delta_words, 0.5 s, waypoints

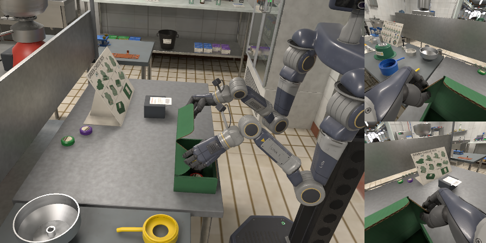R 64 653 1097, -54 74 -40, -62 -3 79, 0, tips 16 40 124, 21 54 125, 4 51 125, -12 48 121, -28 50 109. L 56 653 824, -52 74 43, 66 3 75, 0, tips 15 -38 124, 21 -52 125, 3 -50 125, -12 -48 121, -28 -49 109. Base. Camera 840, 3 53 85, 100 -6 0

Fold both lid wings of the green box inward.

R right 28 down 18 near 32 tipaway 1 cw 10 tipleft 10 open 1t500518493i499489495m501495497r499500500l500500500 L right 30 down 19 away 31 tipnear 1 ccw 9 tipleft 10t501481492i499511495m501503498r501502499 B500500500
